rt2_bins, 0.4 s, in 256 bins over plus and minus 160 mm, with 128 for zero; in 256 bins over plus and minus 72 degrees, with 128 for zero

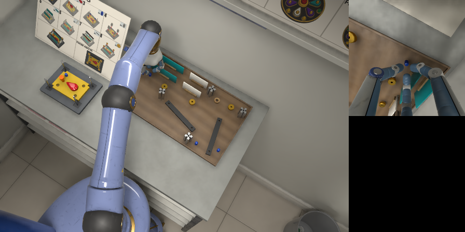R 656 234 906, 1 0 -100, 99 -10 1, 17, tips 0 -17 146, 14 8 147, -14 8 146. Base. Camera 46 -154 2079, 38 15 -91, 52 -85 7

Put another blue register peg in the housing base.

0 127 128 117 128 128 129 218 128 126 128 130 129 128 126 129 128 128 128 128
